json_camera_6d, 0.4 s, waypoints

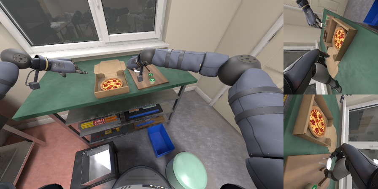R -34 -160 631, 20 10 97, -95 -24 22, 24, tips 15 19 124, 15 71 125, 6 44 67, -10 41 59, -22 41 54. L -395 -120 562, -19 9 98, -96 20 -20, 71, tips 15 12 123, 16 -106 124, 6 -43 75, -10 -40 66, -21 -39 60. Base. Head 0 46. Camera 443, 0 -70 -72
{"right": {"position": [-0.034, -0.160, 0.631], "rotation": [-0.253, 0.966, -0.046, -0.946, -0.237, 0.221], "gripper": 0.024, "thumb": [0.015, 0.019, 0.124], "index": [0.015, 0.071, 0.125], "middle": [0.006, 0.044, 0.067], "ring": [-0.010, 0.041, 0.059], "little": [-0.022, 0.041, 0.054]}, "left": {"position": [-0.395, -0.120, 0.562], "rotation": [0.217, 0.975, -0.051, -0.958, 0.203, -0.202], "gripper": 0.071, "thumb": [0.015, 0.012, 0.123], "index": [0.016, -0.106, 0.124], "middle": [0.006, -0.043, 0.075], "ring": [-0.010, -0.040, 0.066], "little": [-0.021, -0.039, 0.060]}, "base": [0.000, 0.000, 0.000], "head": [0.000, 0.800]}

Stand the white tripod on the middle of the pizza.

{"right": {"position": [-0.189, -0.137, 0.607], "rotation": [-0.252, 0.967, -0.045, -0.946, -0.236, 0.223], "gripper": 0.009, "thumb": [0.015, 0.023, 0.123], "index": [0.015, 0.066, 0.125], "middle": [0.006, 0.044, 0.067], "ring": [-0.010, 0.041, 0.059], "little": [-0.021, 0.041, 0.054]}, "left": {"position": [-0.395, -0.120, 0.563], "rotation": [0.217, 0.975, -0.051, -0.958, 0.203, -0.201], "gripper": 0.072, "thumb": [0.016, 0.012, 0.123], "index": [0.016, -0.106, 0.124], "middle": [0.006, -0.044, 0.076], "ring": [-0.010, -0.040, 0.066], "little": [-0.021, -0.039, 0.061]}, "base": [0.000, 0.000, 0.000], "head": [0.000, 0.800]}
